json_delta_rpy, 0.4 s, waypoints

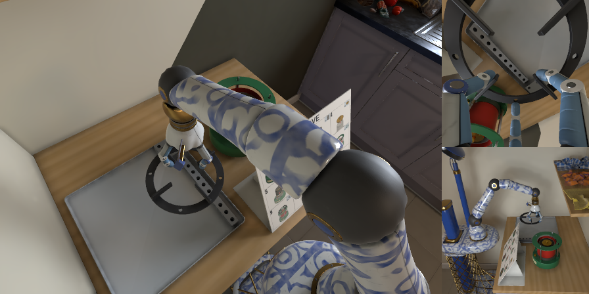R 561 102 1067, 0 0 -100, 95 32 0, 79, tips 0 -47 146, 42 24 147, -41 24 146. Base. Camera 264 264 1636, 39 -37 -84, -62 -78 5

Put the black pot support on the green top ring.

{"arm": {"position": {"x": 14.7, "y": -92.2, "z": 19.2}, "rotation": {"roll": 0.4, "pitch": 0.4, "yaw": -28.3}, "grip": 0.45, "thumb": {"thumb_x": 0.0, "thumb_y": 19.2, "thumb_z": -4.6}, "index": {"index_x": -24.2, "index_y": -16.5, "index_z": -7.0}, "middle": {"middle_x": 22.4, "middle_y": -14.0, "middle_z": -5.6}}}
